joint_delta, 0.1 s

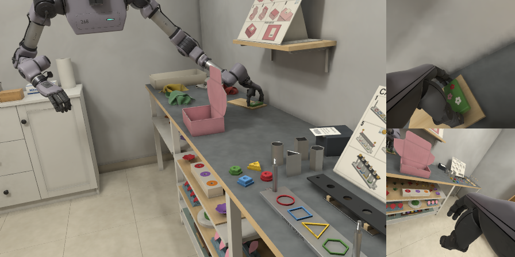R joints -37 29 138 43 -55 -17, 281 -234 973, 3 19 -98, 81 57 14, 47, tips 15 16 124, 23 77 125, 5 78 125, -14 78 122, -35 78 109. L joints 2 40 45 3 -57 94, 255 756 826, -7 1 -100, 21 -98 -3, 76, tips 14 -4 125, 25 -94 126, 5 -95 125, -11 -40 59, -27 -37 55. Torso joints 598. Base. Camera 1798 -161 1318, -89 31 -33, 36 93 -8

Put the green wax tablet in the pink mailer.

R500498500500499499501t500500500i500500500m500500500r500500500l500500500 L461518567524463512485t501487500i499506501m500506500r500500499l500499498 B500500500
